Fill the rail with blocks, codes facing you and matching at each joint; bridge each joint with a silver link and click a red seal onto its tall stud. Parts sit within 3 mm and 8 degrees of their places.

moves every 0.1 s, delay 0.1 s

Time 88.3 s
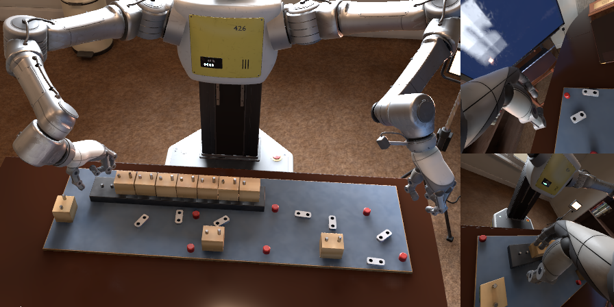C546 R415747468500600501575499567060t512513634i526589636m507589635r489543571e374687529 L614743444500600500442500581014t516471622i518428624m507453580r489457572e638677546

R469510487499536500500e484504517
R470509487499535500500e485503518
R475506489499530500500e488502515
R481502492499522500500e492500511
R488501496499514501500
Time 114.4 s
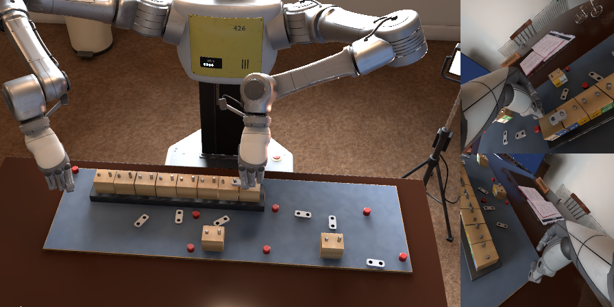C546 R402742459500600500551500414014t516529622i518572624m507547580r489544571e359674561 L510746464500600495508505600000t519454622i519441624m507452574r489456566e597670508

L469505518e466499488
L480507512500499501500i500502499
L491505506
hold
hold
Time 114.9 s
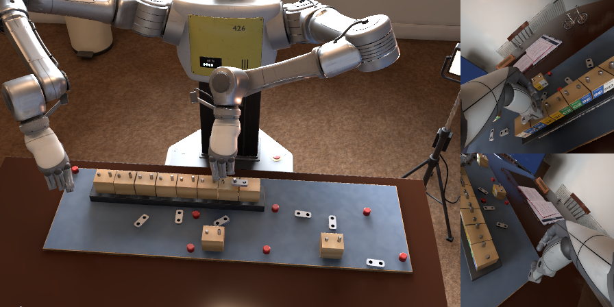C546 R402742459500600500551500414014t516529622i518572624m507547580r489544571e359674561 L495749472500600495506505600000t519454622i519441624m507452574r489456565e582669502

hold
L512500494t500498499
L525500488500501500500t500503499i500498499m500501501r500500501
L538500482500501500500t498512500i499490500m500501504r500501504
L546501478500501500500t497517500i498486500m499500506r500501506e541507515
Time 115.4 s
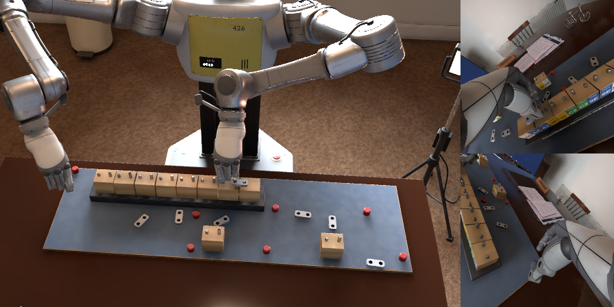C546 R402742459500600500551500414014t516529622i518572624m507547580r489544571e359674561 L499749469500600495507505600000t519455622i519441624m507452574r489456566e587671503

L550502475500501500500t497515500i498487500e542507518
L550502475500501500500i499493500e540509519
L550503475m500500501e538510519
L551504475500501500500t500501500e534509520
L550503475e530508520
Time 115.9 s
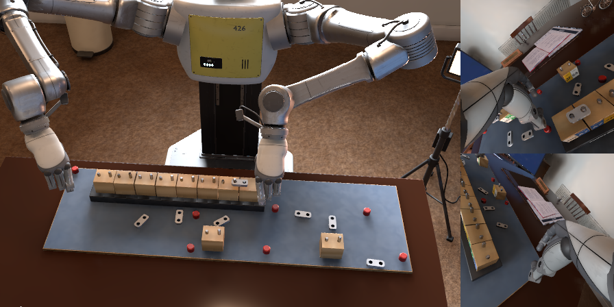C546 R402742459500600500551500414014t516529622i518572624m507547580r489544571e359674561 L525751456500600496509504600017t516472622i518426624m506453580r489457571e609675513

L550503476499501500500e526508519
L549503476499501500500t500499500
L549503476
L549504475500501500500
L549503475e512504511
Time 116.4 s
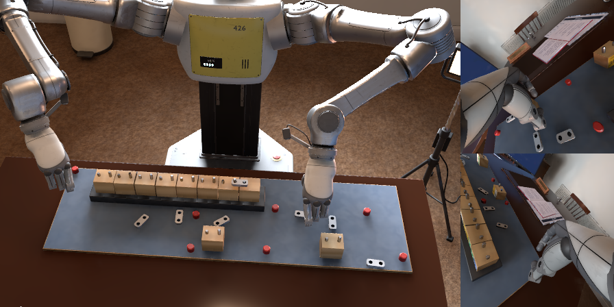C546 R402742459500600500551500414014t516529622i518572624m507547580r489544571e359674561 L551753442499600496511504599016t516472622i518426624m507453580r489457571e623679523

L550503476499501500500e509503509
L548502476499501500500e507503507
L548502476e504504503
L545500477499501500500e502503501
L537500482
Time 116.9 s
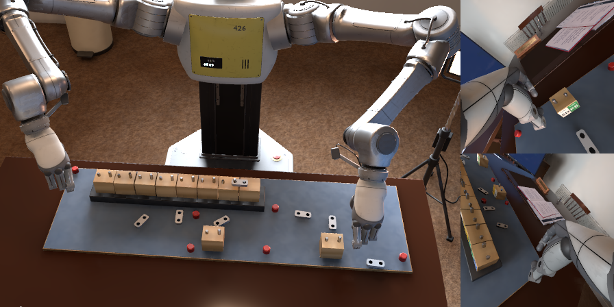C546 R402742459500600500551500414014t516529622i518572624m507547580r489544571e359674561 L578755428499600496513504599016t516471622i518426624m507453580r489457571e628680528

L527499488
L513499494
L504499499
L500499501
hold
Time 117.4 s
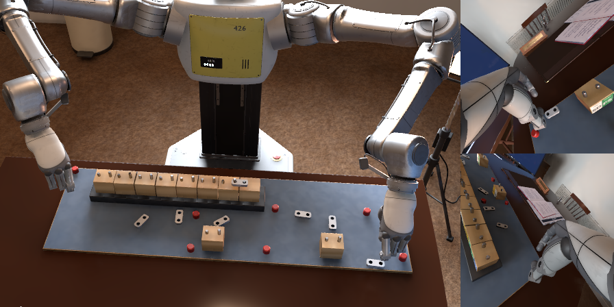C546 R402742459500600500552500414014t516529622i518572624m507547580r489544571e359674561 L590755422499600495514505599016t516471622i518426624m507453580r489457571e629681529

hold
hold
L499499501
L498499501
hold
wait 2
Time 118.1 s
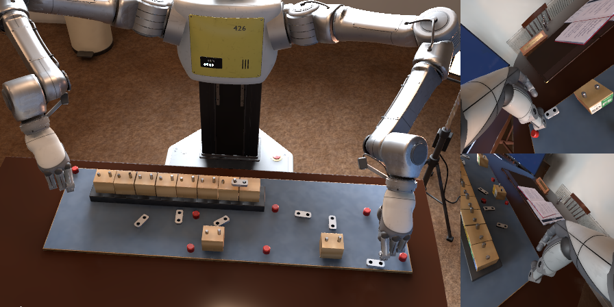C546 R402742459500600500551500414014t516529622i518572624m507547580r489544571e359674561 L589755422499600495514505599016t516471622i518426624m507453580r489457571e629681528

L500511502
L500523501
L500532501500501500500
L501535501
L501528501500500500500e497513491
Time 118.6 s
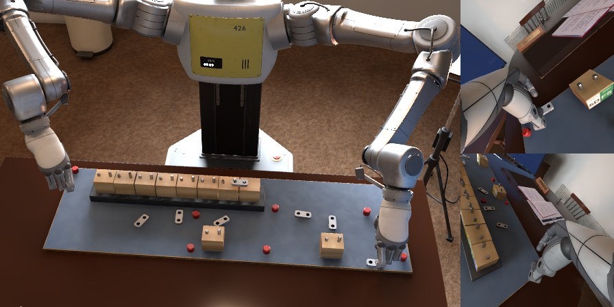C546 R402742459500600500551500414014t516529622i518572624m507547580r489544571e359674561 L589766422499600495515505599016t516471622i518426624m507453580r489457571e629685527

L500519501
L499509501
hold
L500498501
hold
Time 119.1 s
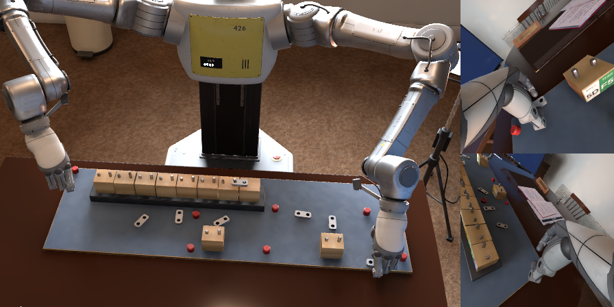C546 R402742459500600500552500414014t516529622i518572624m507547580r489544571e359674561 L589773422499600495514505599016t516471622i518426624m507453580r489457571e629690525

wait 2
Lt500497500i500502500
Lt500496500i500504500
hold
Lt501496500i501504500
Lt501496500i501504500
Lt501496500
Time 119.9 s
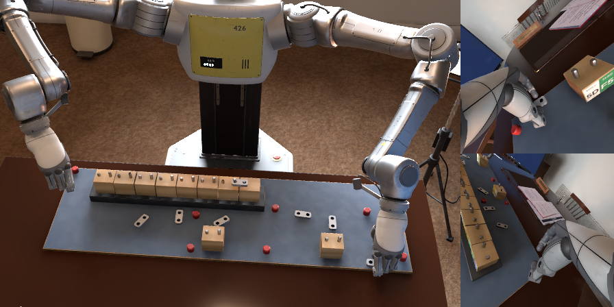C546 R402742459500600500551500414014t516529622i518572624m507547580r489544571e359674561 L589773422499600495514505599011t517468622i518429624m507453580r489457571e629690525

Lt501496500i500504500
Lt501496500i500504500
Lt500501500i500501500
Lt500498499i500502498m500500499r500500499
Lt500497499i500503498m500500496r500500497
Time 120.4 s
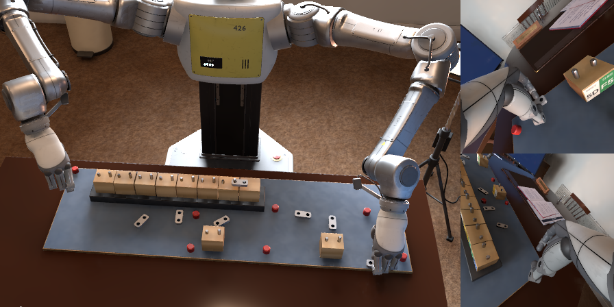C546 R402742459500600500552500414014t516529622i518572624m507547580r489544571e359674561 L589773422499600495514505599005t517464622i518433624m507453580r489457571e629690525

hold
L500499504i500503499m500500497r500500497
L500499510t500497499m500500497r500500497
L501499514t500497499m500500497r500500497
L501499514t500497499m500500497r500499497
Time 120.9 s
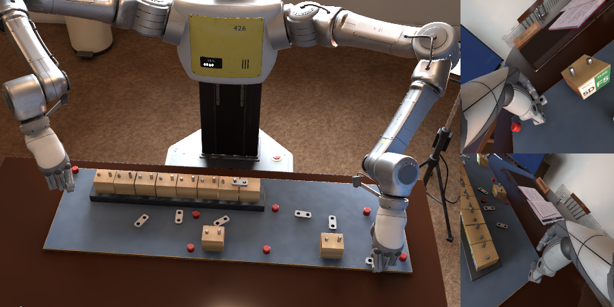C546 R402742459500600500552500414014t516529622i518572624m507547580r489544571e359674561 L589773425499600495514505599004t518463622i518434623m507453575r489457567e630690526

L501500510t500497499m500500497
Lt500498499r500499498
Lt500498499r500499499
Lt500498499
Lt500498500
Lt500499500i500502500
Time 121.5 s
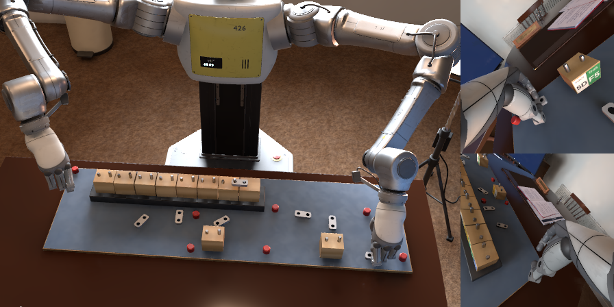C546 R402742459500600500551500414014t516529622i518572624m507547580r489544571e359674561 L590772428499600495514505599003t518463621i518434623m507453572r489455564e632690529

L500501502t500499500i500501500
L500502501500501500500t500501500i500499500
L500502500500503500500
L500502499500504500500t500502500i500498500
L500503499t500502500i500498500
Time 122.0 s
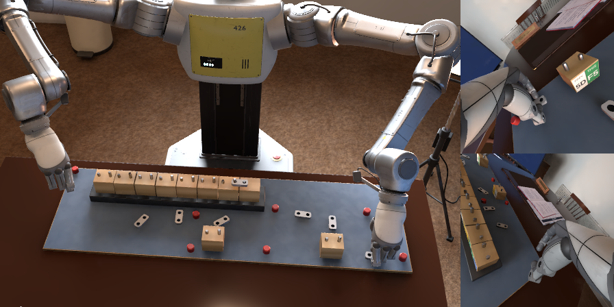C546 R402742459500600500552500414014t516529622i518572624m507547580r489544571e359674561 L590773428499600495517505598005t517464622i518433623m507453572r489455564e632690529

L499503501t499505500i499495500
Lt499505500i499495500
Lt499505500i499495500
Lt499505500
Lt499504501
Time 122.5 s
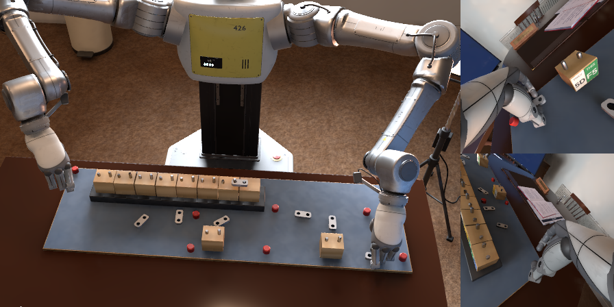C546 R402742459500600500552500414014t516529622i518572624m507547580r489544571e359674561 L589774428499600495518505598011t517467621i518428622m507453572r489455564e632690528

Lt500499502i500501502m500500509r500502508
L501501501i500503502
Lt500498501i500503501
Lt501496501i501505500
Li501506499
Li501506500
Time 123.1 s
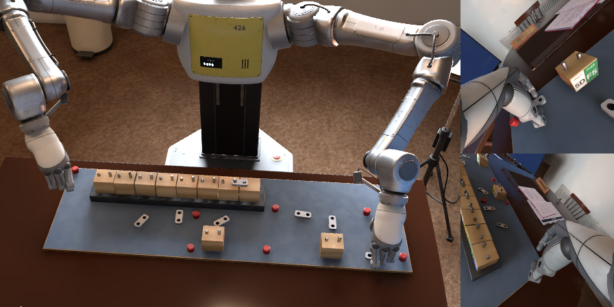C546 R402742459500600500551500414014t516529622i518572624m507547580r489544571e359674561 L589773428499600495518505598011t517468622i518428624m507453580r489457572e632690528

Lt501496500i501505500
Lt500496500i500505500
L500503500t500498500i500505500
L500501500i500502499m500500499r500500499
L500497501t501495499i501504498m500500497r500500497
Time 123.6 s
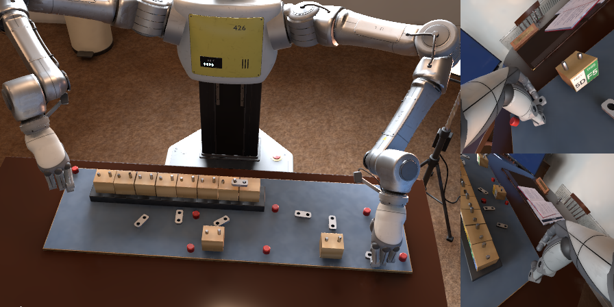C546 R402742459500600500552500414014t516529622i518572624m507547580r489544571e359674561 L589773427499600495518505598006t517465622i518434624m507453580r489457572e632690528

L500492501t500493498i501506497m500500496
L500486501r500500497
L498479502t501493498i501507498m500500497r500500497
L494472504t500493498m500500497r500500497
L484468508500499499500t500493498m500500497r500500497e496483503
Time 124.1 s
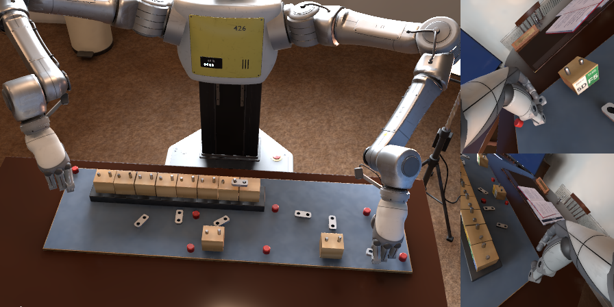C546 R402742459500600500551500414014t516529622i518572624m507547580r489544571e359674561 L589768428499600495518505598005t517464622i519435624m507453576r489457568e632687530

L471468514t500493498i501507497m500500497r500499497e495484501
L461472519500499500500e494486499
L457478521500498500500t500493498m500500497r500499497
L455484522501498500500
L453487522t500493498m500500497r500499498
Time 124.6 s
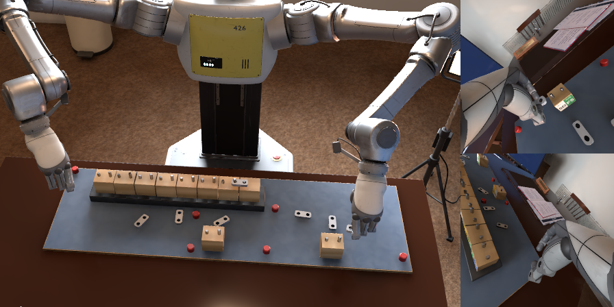C546 R402742459500600500552500414014t516529622i518572624m507547580r489544571e359674561 L573754435500600495516505599004t517464622i518435624m507453572r489456563e630680531

L453490523500499500500
L452491523500498500500e483492484
L452493523t500493498m500499498r500499499e479491481
L452494523501499500500e478492480
L452494523500499501500e474493479
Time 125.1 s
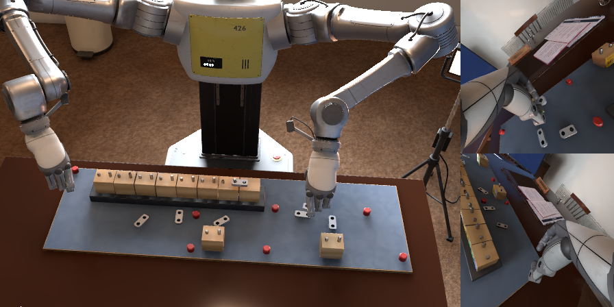C546 R402742459500600500551500414014t516529622i518572624m507547580r489544571e359674561 L548749447500600495513505599005t517464622i518435624m507453569r489455561e623676524

L452495523500498501500e471492478
L452496524e468492477
L453497523501499500500t500493498e465493477
L453497523500499500500t500493498e461493477
L453498524500498500500t500493498e458493478
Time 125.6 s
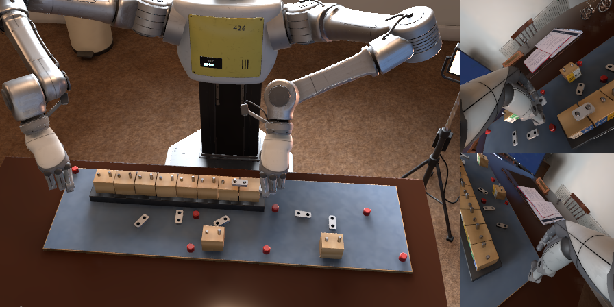C546 R402742459500600500551500414014t516529622i518572624m507547580r489544571e359674561 L522747459499600495510505599005t517464622i518435624m507452567r489454561e607671513

L454500523t500493498e456494480
L455501522500499500500t500493498e455496482
L463503518t500493498e461499485
L474506513t500493497e471502489
L486506508501499501500t500493497
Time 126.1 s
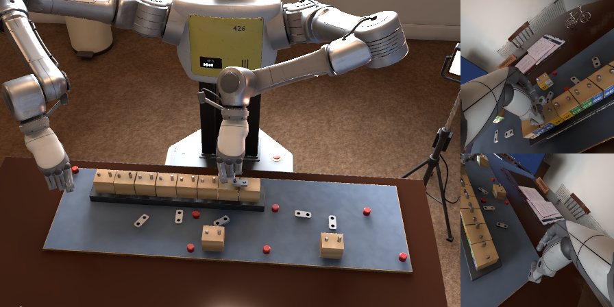C546 R402742459500600500551500414014t516529622i518572624m507547580r489544571e359674561 L498747470500600495507505600005t517464622i518435624m507452567r489454561e585668503

L495503504t500493498
L500500502500500500500t500493498
Lt500493498
Lt500493498
Lt500493498
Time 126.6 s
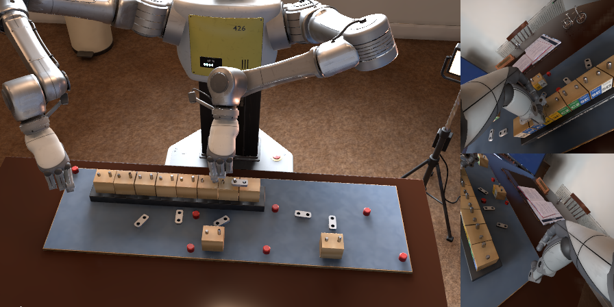C546 R402742459500600500552500414014t516529622i518572624m507547580r489544571e359674561 L494749472500600496507504600005t517464622i518435624m507452567r489454561e580669502

Lt500493498
L502499500t500493498
Lt500493498
Lt500493498
Lt500493498
Lt499493498
L501500501t499493498
L502504501500498500500t499493498
L502508501500496500500t499493497
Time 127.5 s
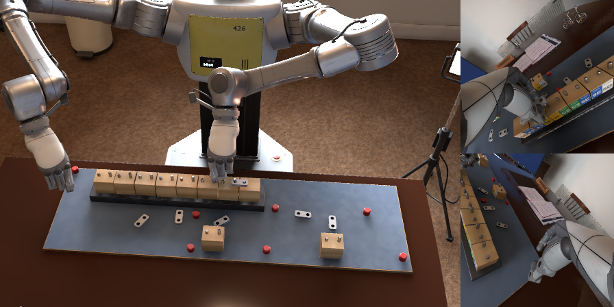C546 R402742459500600500551500414014t516529622i518572624m507547580r489544571e359674561 L494749472500600496506504600005t517464622i518435624m507452567r489454561e581669502

L501509500t499493497
L501508500t499493498
L501508501t499493498
L501508501t499493498
L501508501t499493498
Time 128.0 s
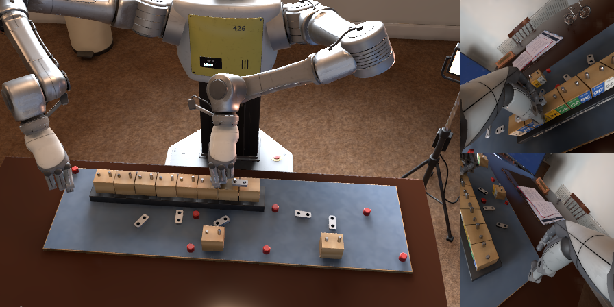C546 R402742459500600500551500414014t516529622i518572624m507547580r489544571e359674561 L494754472500600496503504600005t517464622i518435624m507452567r489454561e579672500

L501507501t499493498
L501504501t499493498
Lt499493497
Lt499493498
Lt499493498
Lt500495498i501505498
Lt500498500i500502500
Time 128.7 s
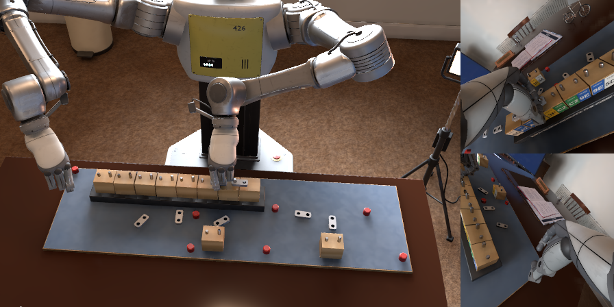C546 R402742459500600500552500414014t516529622i518572624m507547580r489544571e359674561 L494757472500600495503505600005t517464622i519435623m507452567r489454561e579674499

L501500501t500501500i500499500
hold
Lt500501500i500499500
Lt500501500i500499500
Lt499503500i499496500
L501499501t499506500i499493500m500501504r500501503
